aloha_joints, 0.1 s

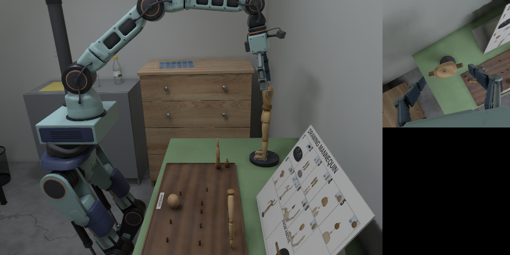R joints -11 46 -8 51 2 73 19, 712 64 324, 19 -5 -98, -23 -97 1, 122. Torso joints 384. Base. Camera 531 -1087 630, -8 92 -38, 100 7 -4
[-0.188, 0.802, -0.145, 0.890, 0.036, 1.269, 0.324, 0.88, 0.384, 0.000, 0.000, 0.000]

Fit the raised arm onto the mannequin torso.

[-0.223, 0.704, -0.171, 1.067, 0.031, 1.187, 0.416, 0.84, 0.384, 0.000, 0.000, 0.000]
